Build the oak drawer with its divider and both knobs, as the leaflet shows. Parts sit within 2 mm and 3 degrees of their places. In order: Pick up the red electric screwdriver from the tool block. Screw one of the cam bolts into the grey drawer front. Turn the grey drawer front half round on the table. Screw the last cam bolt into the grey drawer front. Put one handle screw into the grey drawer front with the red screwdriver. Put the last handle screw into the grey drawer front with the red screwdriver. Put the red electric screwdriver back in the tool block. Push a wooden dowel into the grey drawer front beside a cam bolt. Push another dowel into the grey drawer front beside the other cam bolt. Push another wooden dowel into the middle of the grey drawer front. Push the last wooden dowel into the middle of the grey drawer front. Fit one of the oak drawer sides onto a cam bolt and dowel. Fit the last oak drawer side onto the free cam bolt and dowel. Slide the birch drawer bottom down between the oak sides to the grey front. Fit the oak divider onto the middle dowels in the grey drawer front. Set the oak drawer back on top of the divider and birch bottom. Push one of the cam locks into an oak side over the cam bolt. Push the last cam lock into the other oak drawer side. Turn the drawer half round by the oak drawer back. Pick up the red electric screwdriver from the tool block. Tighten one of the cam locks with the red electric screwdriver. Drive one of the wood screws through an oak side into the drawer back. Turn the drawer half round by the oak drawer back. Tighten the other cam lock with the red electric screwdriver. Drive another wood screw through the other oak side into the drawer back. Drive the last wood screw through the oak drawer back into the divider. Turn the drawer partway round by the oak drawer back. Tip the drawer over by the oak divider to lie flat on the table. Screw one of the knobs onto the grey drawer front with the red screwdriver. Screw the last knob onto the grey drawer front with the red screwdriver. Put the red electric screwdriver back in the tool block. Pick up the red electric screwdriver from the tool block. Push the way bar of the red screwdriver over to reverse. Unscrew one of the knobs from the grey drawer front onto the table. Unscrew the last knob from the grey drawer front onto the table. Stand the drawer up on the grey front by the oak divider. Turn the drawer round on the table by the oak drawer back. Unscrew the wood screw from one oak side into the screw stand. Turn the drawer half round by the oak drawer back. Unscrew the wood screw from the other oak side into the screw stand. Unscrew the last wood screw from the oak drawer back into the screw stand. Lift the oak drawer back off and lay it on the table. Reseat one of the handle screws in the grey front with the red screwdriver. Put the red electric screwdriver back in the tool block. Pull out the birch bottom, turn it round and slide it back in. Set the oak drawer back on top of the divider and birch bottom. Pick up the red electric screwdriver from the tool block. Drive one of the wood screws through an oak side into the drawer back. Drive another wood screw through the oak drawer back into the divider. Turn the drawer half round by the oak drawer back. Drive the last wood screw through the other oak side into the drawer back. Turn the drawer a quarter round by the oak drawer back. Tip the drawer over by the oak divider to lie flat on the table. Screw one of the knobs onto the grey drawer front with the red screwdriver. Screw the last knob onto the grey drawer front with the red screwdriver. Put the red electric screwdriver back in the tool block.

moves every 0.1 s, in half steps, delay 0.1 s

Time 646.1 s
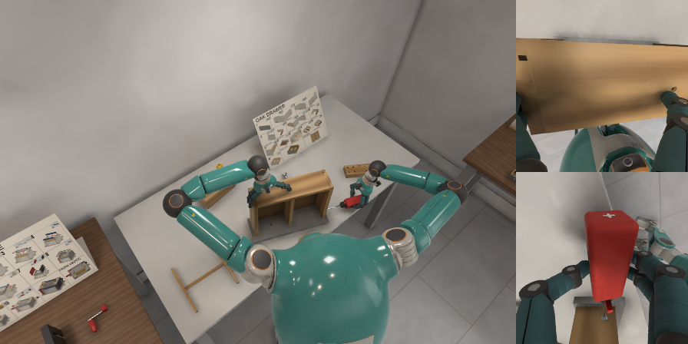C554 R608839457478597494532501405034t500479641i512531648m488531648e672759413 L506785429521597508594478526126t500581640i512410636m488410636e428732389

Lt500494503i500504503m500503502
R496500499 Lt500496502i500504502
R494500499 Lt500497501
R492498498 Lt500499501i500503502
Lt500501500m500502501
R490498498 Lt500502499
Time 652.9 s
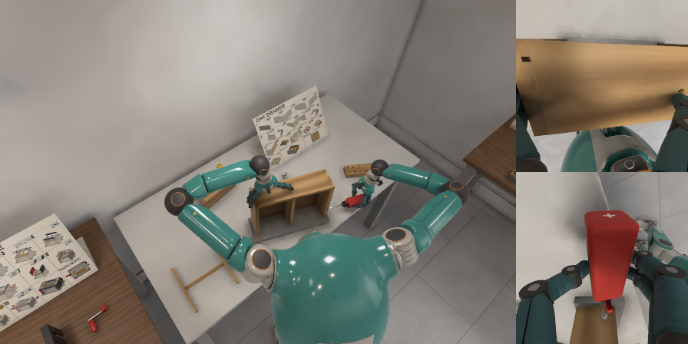C554 R610839457478597494532501405034t500479641i512531648m488531648e673759411 L506786429518598507595480526126t500592635i512409636m488410636e429732390

hold
hold
R498498500
hold
R496500499
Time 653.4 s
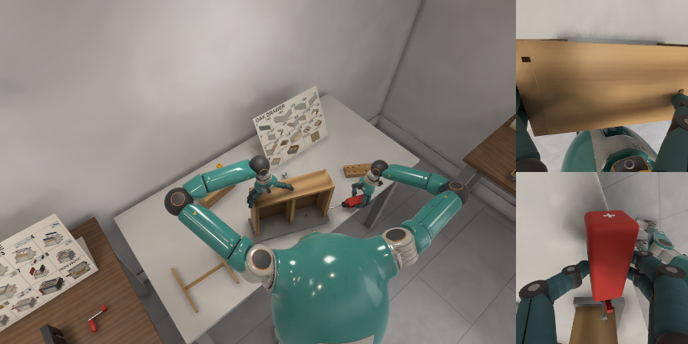C554 R610839457478597494532501405034t500479641i512531648m488531648e673759411 L506786429518598507595480526126t500592635i512409636m488410636e429732390

R494500499t500537478i500459482
R495500497
R497500497
R496500499 Lt500497501
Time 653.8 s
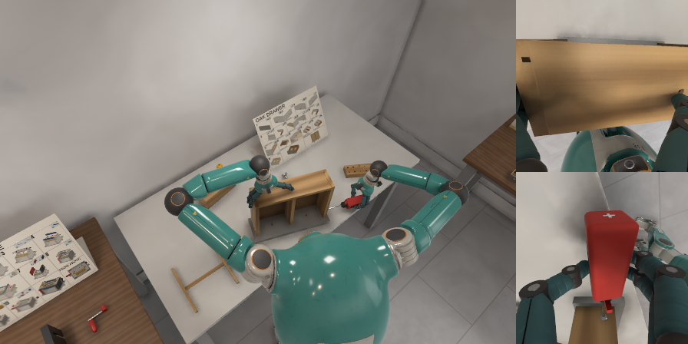C554 R609839457478597494532501405034t500479642i512531648m488530648e673759412 L506786429518598507595480526126t500592635i512409636m488410636e429732390

R494500499
R500498500 L500500500500500500500
Lt500498501
hold
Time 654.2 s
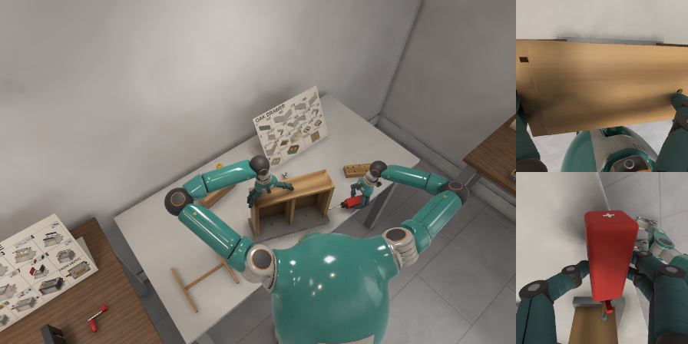C554 R609840457478597494532501405034t500479642i512531648m488530648e673759412 L507786429519598507595480525126t500591635i512409636m488410636e429732390

hold
Lt500499501
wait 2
R494498499 Lt500500501
R488498497
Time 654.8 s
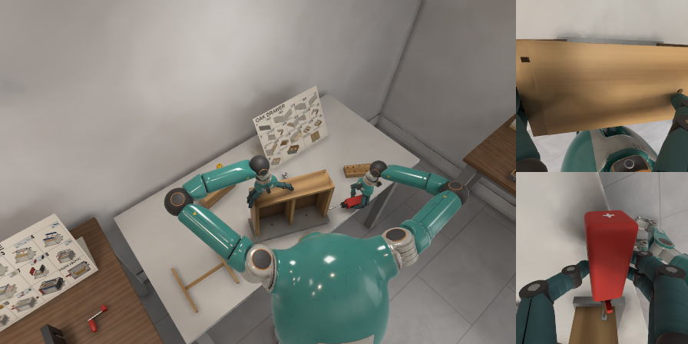C554 R609840457478597494532501405034t500479642i512531648m488530648e673759412 L506786429519598507595480525126t500591635i512409636m488410636e429732390

R485498494
R485498494 Lt500499500
R484498496
R484498496
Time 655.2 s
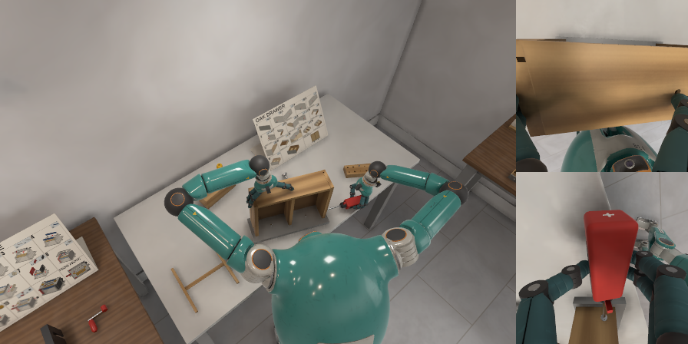C554 R608840456479598495532502405034t500479642i512531648m488530648e673759412 L506786429519598507595480526126t500592635i512408635m488408635e429732390

R485500494
Li500503502
R485498494 Li500504502m500503502
R485498494 Li500505503m500504503
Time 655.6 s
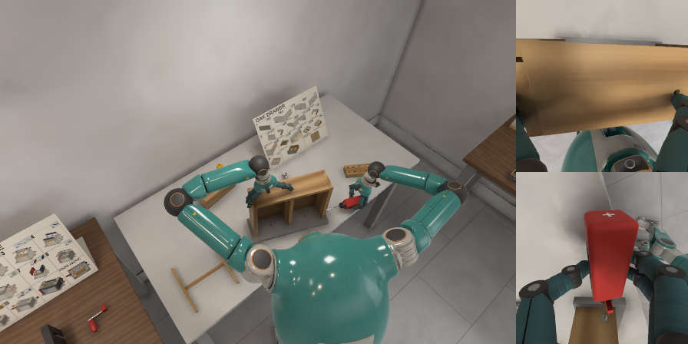C554 R607840456479598495532502405034t500479641i512531648m488531648e673760413 L506786429519598507595480526126t500591634i512406634m488407634e429732390

R482498496 Li500505503m500505503
Lt500501500i500505503
R483498494 Lt500501500i500506504m500506504
Lm500506504
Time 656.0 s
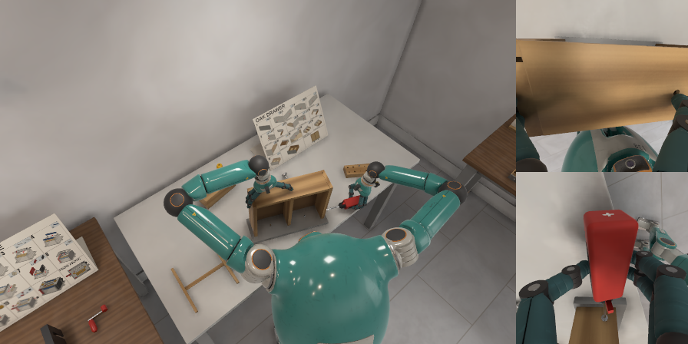C554 R607840456479598495532502405034t500479641i512531648m488531648e672760413 L506786429519598507595480526126t500592634i512407634m488407634e429732389

R483500494 Lt500499500
Li500507504m500507504
Li500508505m500507505
Lm500508505
Lt500499501i500508505
hold
Li500509506m500509506
R483498494 Lt500498501m500509506
Lm500510506
Rt500536480m500459482 Li500510506
hold
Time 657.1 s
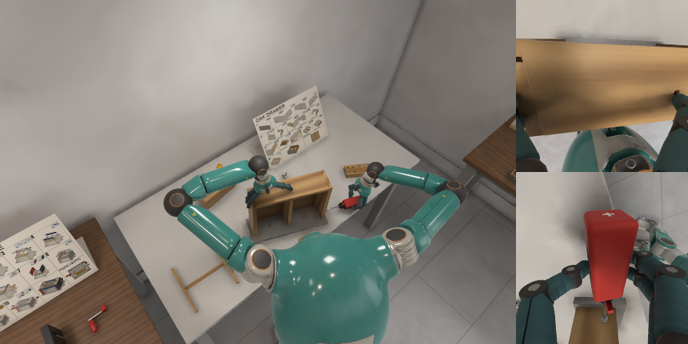C554 R606840456479598495532502405034t500479641i512531648m488531648e672760413 L505786429518598507595481526126t500592634i512407634m488408634e428732389

R481498493 Li500511506m500510506
Li500511507
Lm500511507
hold
Li500511507
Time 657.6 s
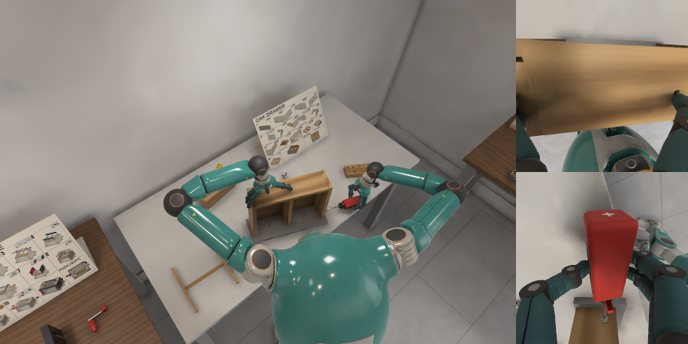C554 R606840456479598495532502405034t500479642i512531648m488531648e672760413 L505786429518598507595481526126t500592634i512408634m488408635e428732389

Lt500499502
R482500496 Li500512507
R490500498 Lm500512507
R500498500
R518498504
R533500508 Lt500498500
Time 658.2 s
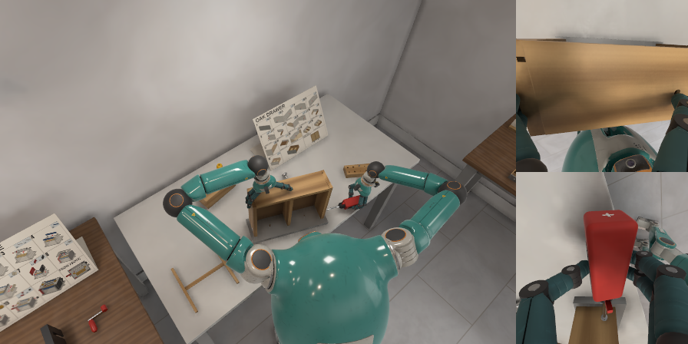C554 R607839456478598495532502405035t500479642i512530648m488530648e672760413 L505786428519598507595480526126t500592635i512410636m488410636e428732389

R535500510
R525498508t500538478 Li500505503m500505503
R512498503 Li500503502m500502501
Li500501501m500501500
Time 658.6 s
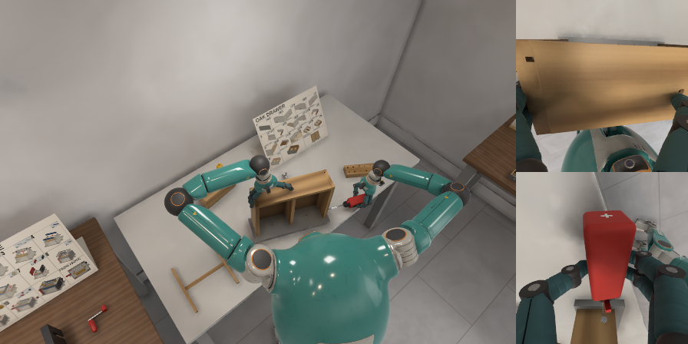C554 R613840458478597494532501405035t500478642i512530648m488529647e674759411 L506786429518598507595481526126t500591635i512416640m488416640e429731390

Lt500500501i500499499m500499499
Lt500501500i500498499m500497499
R501498502 Li500498498m500496498
R501488506507496497500 Li500497498m500496498
R501476513513488497500 Lt500499500i500497498m500497498
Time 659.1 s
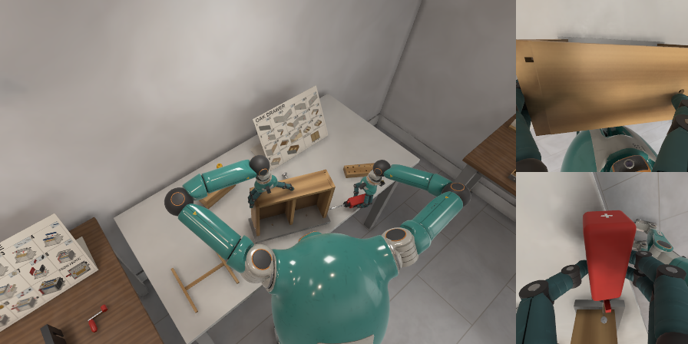C554 R613840458478597494532501405035t500478642i512530648m488529647e674759410 L506786429519598507595480526126t500592634i512413638m488413638e429732390

R505456524524478493500 Li500497498m500497498
R506440534533470489500
R506430543540464487500 Li500498499
R508428543542462485500
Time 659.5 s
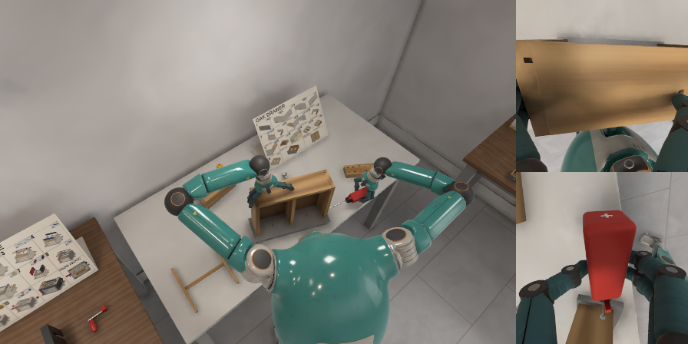C554 R614831463483598508546515412035t500478642i512530648m488529647e675755409 L507786429519598507595480525126t500592634i512410636m488410636e429732390

R508430543542460485500
R508436543542462487500
R508442543542462487500
R508446543542462487500
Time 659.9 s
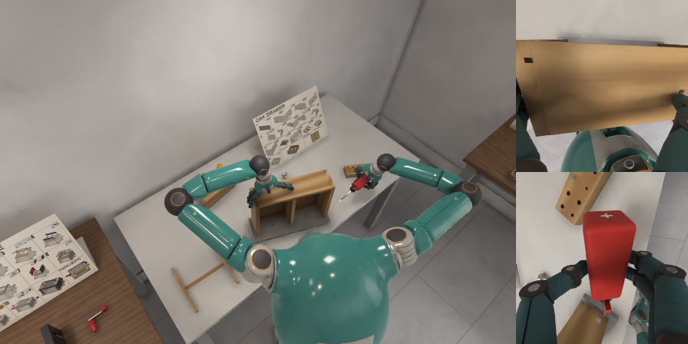C554 R616817473488593534571532437035t500478642i512530648m488529647e678749404 L506786429519598507595480526126t500592634i512409635m488409636e429732390

R510450544542462485500
R510454544542462485500
R510460544544460486500
R510464544544460488500
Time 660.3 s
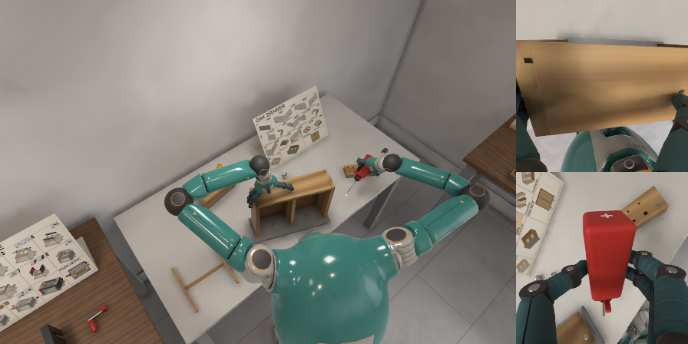C554 R618807482485582555586538467035t500478642i512530648m488529647e680746399 L506786429519598507595480525126t500592634i512409635m488409636e429732390

R512472544542462487500 Lt500499501
R512476544542462487500t500539477m500461483
R510482544542462487500
R510484544542464487500
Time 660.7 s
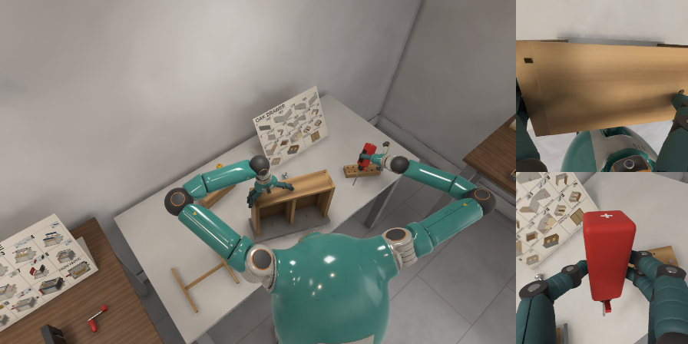C554 R620799494472561574594532510035t500478642i512530648m488529647e682745394 L506786429519598507595480525126t500592634i512409635m488409636e429732390

R510488545542462487500
R512490546542462485500
R512494544542462487500
R509496539538466488500
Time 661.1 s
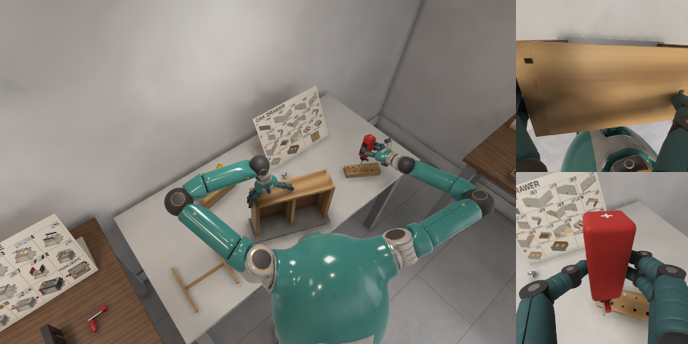C554 R622796504455540580589513544035t500478642i512530648m488529647e682749395 L506786429519598507595480525126t500592634i512409635m488409636e429732390

R507494530527476492500
R502496517515486495500
R500496508
R500498502502498500500
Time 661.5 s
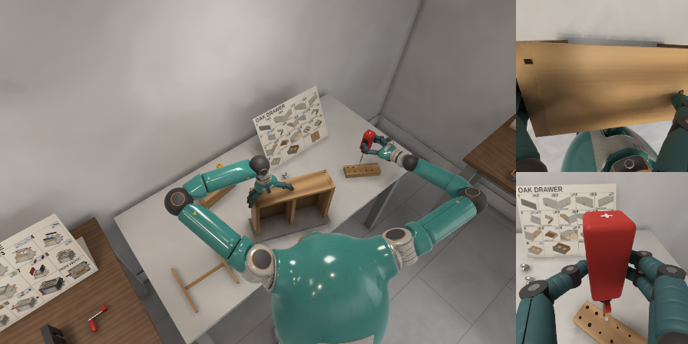C554 R624795510442527577579496561035t500478642i512530648m488529647e681752400 L506786429519598507595480525126t500592634i512409635m488409636e429732390

hold
hold
R502508499 Lt500500501
R504518499
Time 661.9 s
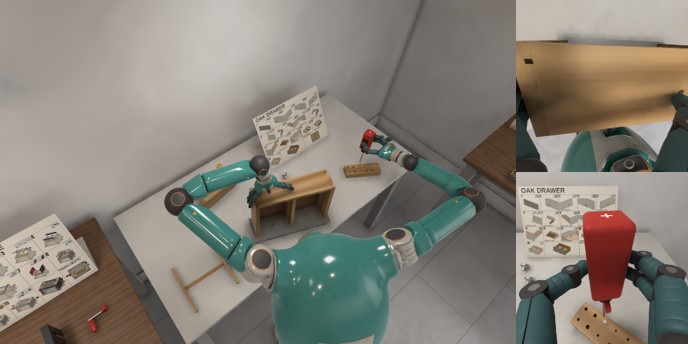C554 R624795511442527577579495562035t500478642i512530648m488529647e680752400 L506786429519598507595480525126t500592634i512409635m488409636e429732390

R504524499
R504520499
R502512499 Lt500499500
hold
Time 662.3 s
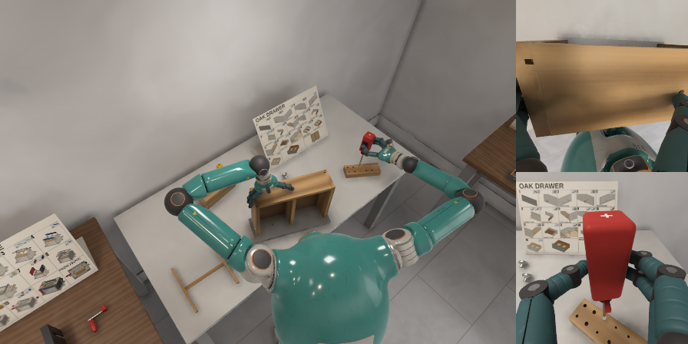C554 R624799510442527577579496562035t500478642i512530648m488529647e680755401 L506786429519598507595480525126t500593635i512409635m488409636e429732390

Lt500498500
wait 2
R500502500
R500506500
R500510498
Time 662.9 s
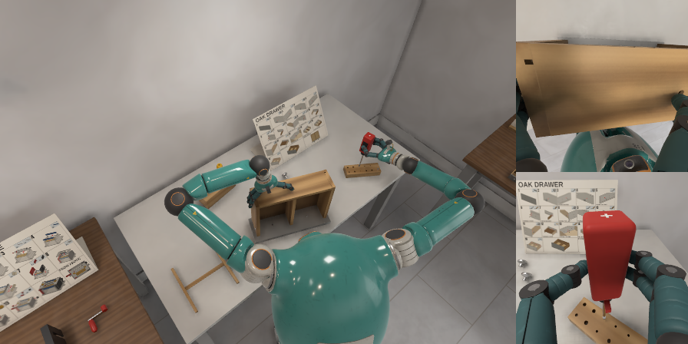C554 R625800510442527577579496561035t500478642i512530648m488529647e680756401 L506786429519598507595480526126t500592634i512409635m488409636e429732390

R500510498t500539476i500461484m500461484
R500512498
R500514500 Lt500500501
hold
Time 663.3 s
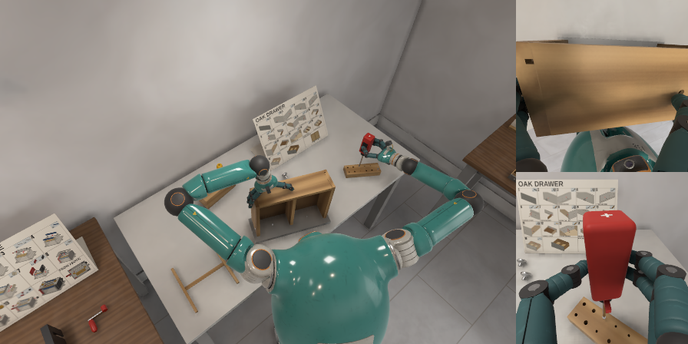C554 R625801510442526577579495562035t500478642i512530648m488529647e681757401 L506786429519598507595480525126t500591634i512409635m488409636e429732390

hold
hold
hold
R500504498
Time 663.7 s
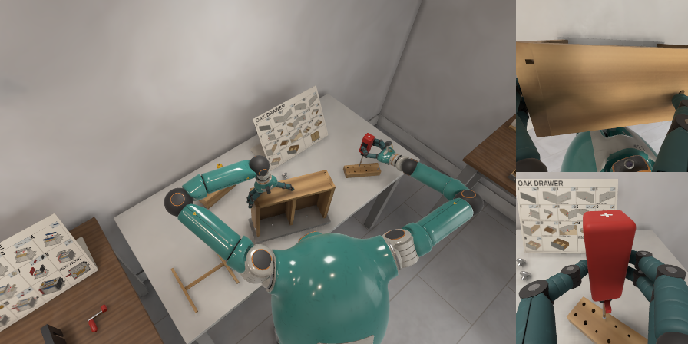C554 R625802510442526577579495562035t500478642i512530648m488530647e680757401 L506786429519598507595480526126t500592634i512409635m488409636e429732390

R500494498
R500476500
R500458502
R500446500 Lt500498500
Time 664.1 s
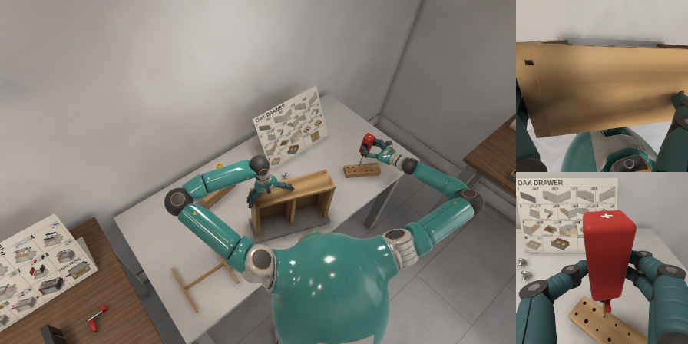C554 R625801510442527577579496561035t500478642i512530648m488529647e681755401 L506786429519598507595480525126t500592634i512409635m488409636e429732390

R498450500
R500460500
R498476500
R500488500
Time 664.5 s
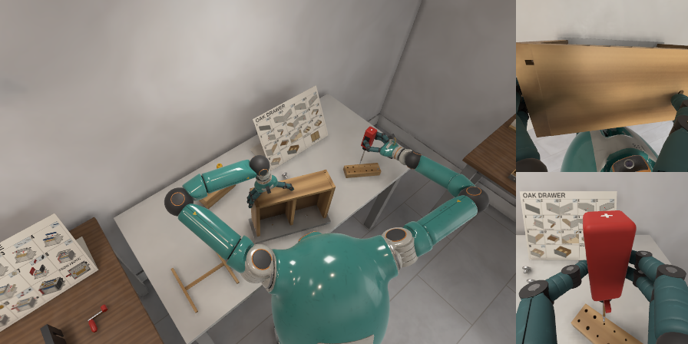C554 R625790510442527577579496561035t500478642i512530648m488529647e681749399 L506786429519598507595480525126t500591634i512409635m488409636e429732390

Lt500500501
hold
hold
R499498494496504501500t500540475
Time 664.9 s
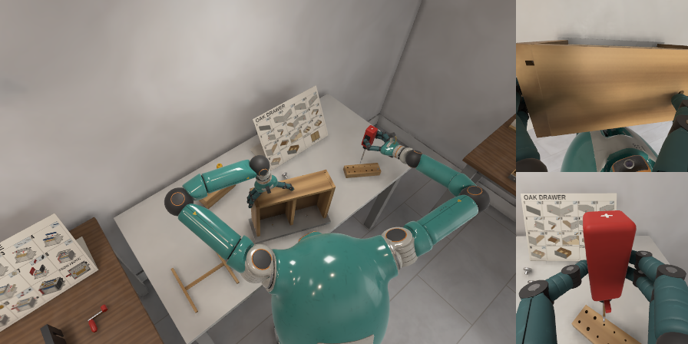C554 R625789510442527577579496561035t500478642i512530648m488529647e680748399 L506786429519598507595480525126t500592634i512409635m488409636e429732390

R497498487489510504500
R496496483483514504500
R497496479480518506500
R497492477480518508500
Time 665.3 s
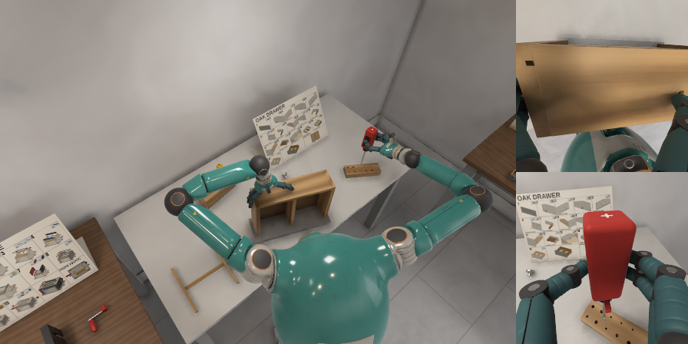C554 R624789508446531578583502556035t500478642i512530648m488530647e681745397 L506786429519598507595480525126t500592634i512409635m488409636e429732390

R497496477478518505500
R498492481480518506500
R499492479480518506500e492464492
R499492479480518506500e496476489
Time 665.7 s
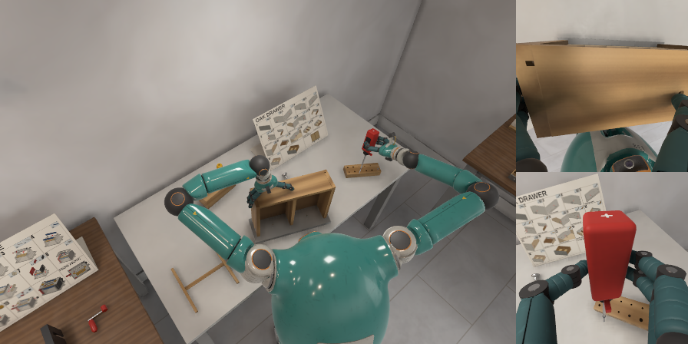C554 R624788503456542580590515542035t500478642i512530648m488530647e680736395 L506786429519598507595480526126t500592634i512409635m488409636e429732390

R497496479478518505500e501484488
R494492474475524509500e503490486
R496492466466532513500
R495492460459536515500
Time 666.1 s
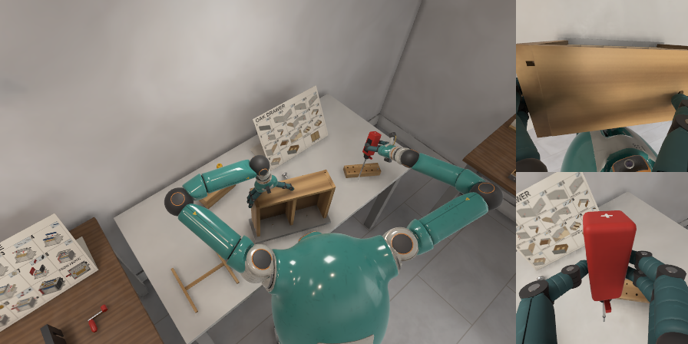C554 R624788498466554577594527522035t500478642i512530648m488530647e680733392 L506786429519598507595480525126t500592634i512409635m488409636e429731390

R494490457458536515500
R494490457456538514500
R495490460456538514500
R495490458456538514500
